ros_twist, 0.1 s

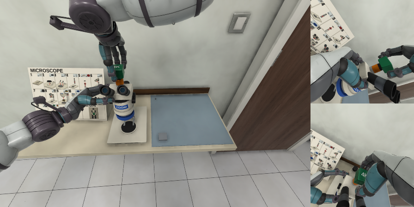R 711 119 1096, 1 0 -100, 99 -14 1, 72, tips 20 12 153, 34 103 155, 9 105 154. L 684 166 997, 16 -99 0, -98 -16 13, 74, tips 18 -20 156, 33 -111 157, 9 -118 154. Base. Head -3 43. Camera 231 -4 1354, 73 -4 -68, -5 -100 0

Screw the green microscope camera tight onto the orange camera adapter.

right_twist: {linear: {x: -0.004, y: 0.001, z: 0.002}, angular: {x: 0.00, y: 0.00, z: 0.00}}
right_gripper: {position: 0.076}
right_thumb: {thumb_x: 0.000, thumb_y: 0.000, thumb_z: 0.000}
right_index: {index_x: 0.000, index_y: 0.000, index_z: 0.000}
right_middle: {middle_x: 0.000, middle_y: 0.000, middle_z: 0.000}
left_twist: {linear: {x: 0.000, y: 0.000, z: 0.000}, angular: {x: 0.00, y: 0.00, z: 0.00}}
left_gripper: {position: 0.059}
left_thumb: {thumb_x: 0.000, thumb_y: 0.000, thumb_z: 0.000}
left_index: {index_x: 0.000, index_y: 0.000, index_z: 0.000}
left_middle: {middle_x: 0.000, middle_y: 0.000, middle_z: 0.000}
cmd_vel: {linear: {x: 0.000, y: 0.000}, angular: {z: 0.00}}
head: {pan: 0.00, tilt: 0.00}
